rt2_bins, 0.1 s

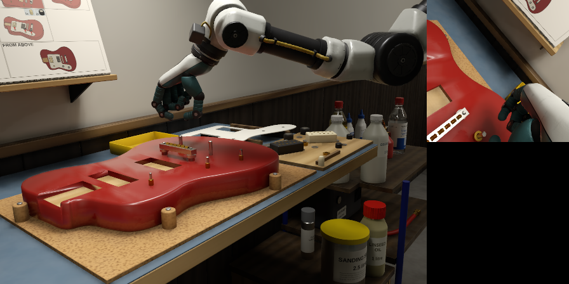R 630 -319 106, 0 -1 -100, 82 -57 0, 12, tips 18 28 107, 17 66 108, 7 43 74, -10 40 66, -21 39 59. Base. Camera 736 479 258, -21 -95 -24, -97 22 -4

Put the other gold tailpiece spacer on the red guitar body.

0 128 128 128 128 128 128 224 128 128 128 128 128 128 128 128 128 128 128 128 128 128 128 128 128 128
